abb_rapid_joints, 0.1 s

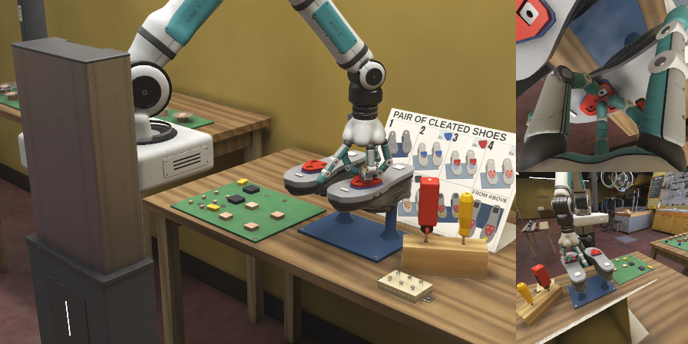R joints 27 34 106 0 39 63, 523 -235 192, 0 0 -100, 0 -100 0, 21, tips 0 -19 132, 108 -35 134, 11 15 132, -11 15 132, -112 -36 129. Torso joints 763. Base. Camera -800 -1197 809, 66 66 -35, 70 -71 -2
MoveAbsJ [27.0,34.3,106.4,0.0,39.2,63.2], vmax, fine, tool0;
g_MoveTo 21.4;
Set_thumb [0.0,-18.7,132.2];
Set_index [107.9,-35.3,133.7];
Set_middle [10.8,15.1,132.2];
Set_ring [-11.0,15.1,132.2];
Set_little [-112.2,-36.5,129.5];
Set_torso [763.4];
Set_base [0.0,0.0,0.0];

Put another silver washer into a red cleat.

MoveAbsJ [26.7,32.8,106.7,0.0,40.3,63.5], vmax, fine, tool0;
g_MoveTo 21.2;
Set_thumb [0.0,-18.3,132.2];
Set_index [111.9,-36.2,129.6];
Set_middle [11.0,15.3,132.2];
Set_ring [-11.1,15.3,132.2];
Set_little [-112.3,-36.5,129.3];
